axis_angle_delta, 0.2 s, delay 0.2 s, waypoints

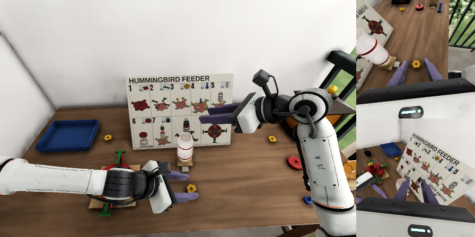R 524 -127 986, 55 59 -58, 73 -68 0, 40. L 381 -58 800, 23 -67 -71, -94 -33 0, 58. Base. Head -4 44. Camera 152 -5 1340, 72 -5 -69, -7 -100 0

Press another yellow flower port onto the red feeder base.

right position: 1.0 -8.7 -4.5; rotation: -0.12 0.14 -0.98 12.9; gripper: 5.0
left position: 0.4 -0.9 -2.2; rotation: -0.57 -0.46 -0.68 0.3; gripper: 0.3
base: 0.0 0.0 0.0
head: 0.1 0.0
